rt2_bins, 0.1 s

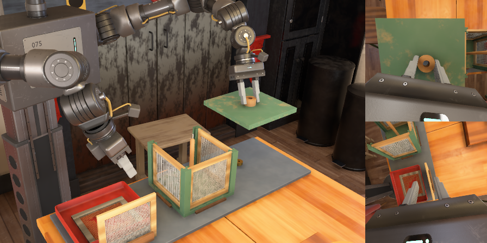R 669 -176 1170, 11 41 -90, 97 -25 0, 40. L 664 381 1162, 38 -20 -91, -47 -88 0, 38. Base. Camera 1292 -702 1714, -58 68 -46, 75 66 2

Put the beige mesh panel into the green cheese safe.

0 128 128 117 128 128 129 185 128 128 128 128 128 128 255 128 128 128
